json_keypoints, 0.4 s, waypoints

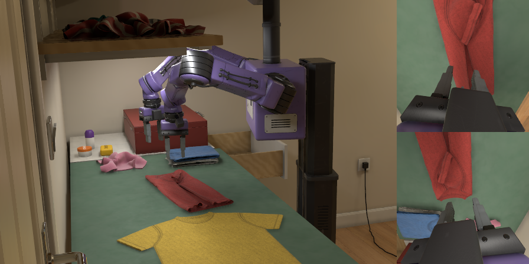R 488 -76 951, -2 1 -100, 87 49 -1, 42. L 405 57 922, 1 -1 -100, -100 -8 -1, 42. Base. Camera 314 1809 1398, 0 -98 -22, -100 0 -4
{"right": {"points": [490.5, -76.9, 1071.2, 461.3, -91.2, 951.6, 515.5, -60.9, 950.8]}, "left": {"points": [403.9, 57.7, 1041.9, 374.0, 54.4, 921.7, 435.9, 59.6, 922.2]}, "base": [0.0, 0.0, 0.000]}

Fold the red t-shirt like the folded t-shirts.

{"right": {"points": [514.5, -78.8, 1066.3, 487.1, -97.7, 946.9, 532.6, -55.5, 945.9]}, "left": {"points": [387.3, 36.0, 1039.2, 361.8, 21.4, 918.9, 418.4, 44.7, 919.7]}}
